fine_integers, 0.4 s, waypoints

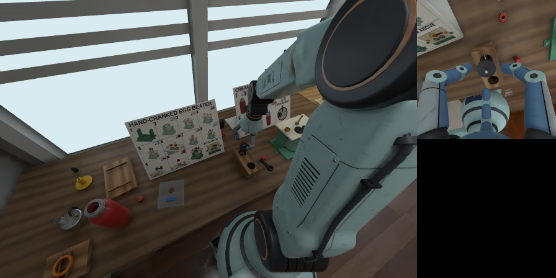R 336 -154 167, 0 -1 -100, -77 -64 1, 60, tips 0 -38 146, 33 19 146, -33 19 146. Base. Head -25 50. Camera 39 177 666, 58 -27 -77, -42 -91 0
33611,-15369,16656,28378,-13274,86,5975,0,-3774,14644,3265,1928,14617,-3308,1863,14611,0,0,0,-4369,8710

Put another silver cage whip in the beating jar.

33422,-15317,12983,28294,-13637,-111,5974,0,-3782,14642,3267,1938,14611,-3317,1860,14605,-8,-7,1,-4351,8723
